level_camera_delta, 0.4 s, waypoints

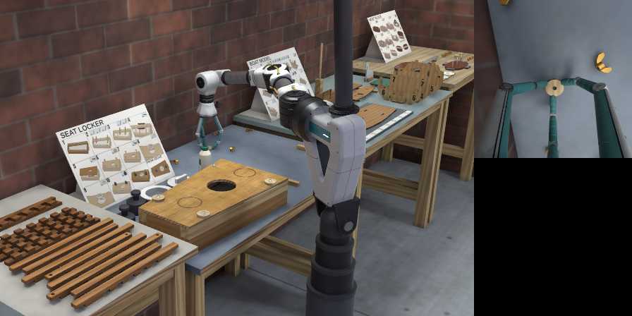R -119 959 2501, 0 100 0, 41 0 -91, 33, tips 0 -20 199, 22 13 199, -20 12 199. Base. Camera 971, 0 37 93, 100 -1 0

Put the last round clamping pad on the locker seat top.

R504378444499500499485t500505498i492495498m507496498 B500500500
